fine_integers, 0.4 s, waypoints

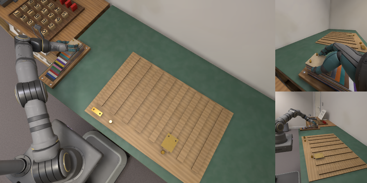R 510 360 928, 75 0 -67, 11 -99 12, 49, tips 13 8 105, 18 65 105, 4 74 105. Base. Camera 246 -202 1702, 30 17 -94, 57 -82 4
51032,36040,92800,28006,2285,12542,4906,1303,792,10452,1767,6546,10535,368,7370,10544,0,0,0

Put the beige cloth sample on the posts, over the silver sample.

51024,36047,92675,28071,2282,12449,3436,1203,1091,10452,1756,6609,10462,368,7068,10544,-3,13,-1
